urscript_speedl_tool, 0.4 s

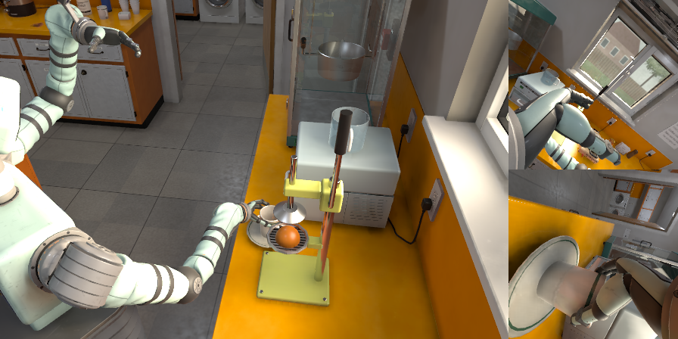R 50 968 963, 83 56 4, -4 0 100, 68, tips 12 -2 104, 17 78 105, 3 80 105. L -319 342 874, 35 13 -93, -92 -16 -37, 81, tips 13 10 103, 18 -89 104, 3 -89 105. Camera 1962, 0 62 79, 100 0 0

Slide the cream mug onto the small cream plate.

speedl(in_tool([-0.003, -0.001, -0.002, 0.00, 0.00, 0.00]), a=5) # right
rq_move(38) # right
set_thumb([-0.005, -0.118, 0.019]) # right
set_index([0.001, 0.081, 0.010]) # right
set_middle([-0.001, 0.043, 0.003]) # right
speedl(in_tool([0.000, 0.000, 0.000, 0.00, 0.00, 0.00]), a=5) # left
rq_move(0) # left
set_thumb([0.000, 0.000, 0.000]) # left
set_index([0.000, 0.000, 0.000]) # left
set_middle([0.000, 0.000, 0.000]) # left
